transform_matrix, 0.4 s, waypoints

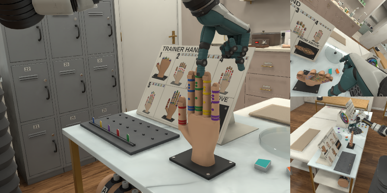R 488 -654 241, 0 0 -100, 97 -23 0, 67, tips 15 -9 124, 15 102 125, 6 43 74, -10 40 66, -22 39 59. Base. Camera -3 -1021 331, 58 78 -24, 79 -61 -5
matrix: 0.232 0.973 0.002 0.488 0.973 -0.232 0.002 -0.654 0.003 0.002 -1.000 0.241; gripper: 0.067; thumb: 0.015 -0.009 0.124; index: 0.015 0.102 0.125; middle: 0.006 0.043 0.074; ring: -0.010 0.040 0.066; little: -0.022 0.039 0.059
base: 0.000 0.000 0.000

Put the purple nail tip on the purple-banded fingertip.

matrix: 0.224 0.974 0.019 0.506 0.974 -0.224 0.028 -0.602 0.031 0.012 -0.999 0.289; gripper: 0.036; thumb: 0.015 0.013 0.125; index: 0.015 0.079 0.126; middle: 0.006 0.044 0.075; little: -0.021 0.039 0.059
